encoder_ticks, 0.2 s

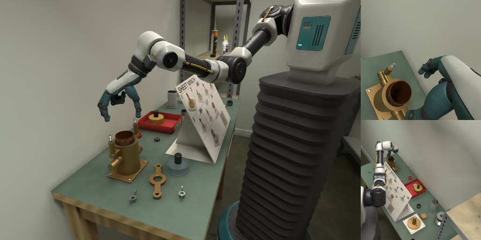R joints 55 -3 55 -18 -76 27, 692 -248 194, 0 0 -100, 90 -43 0, 76, tips 15 1 124, 23 92 126, 6 92 125, -10 40 66, -21 39 59. Torso joints 457. Base. Camera 906 298 434, -57 -71 -41, -78 63 1
2671,2016,2669,1839,1183,2351,76,15,1,124,23,92,126,6,92,125,-10,40,66,-21,39,59,457,0,0,2048

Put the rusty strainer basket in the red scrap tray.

2675,1996,2595,1789,1230,2432,76,15,1,124,23,92,126,6,92,125,-10,40,65,-21,39,59,457,0,0,2048
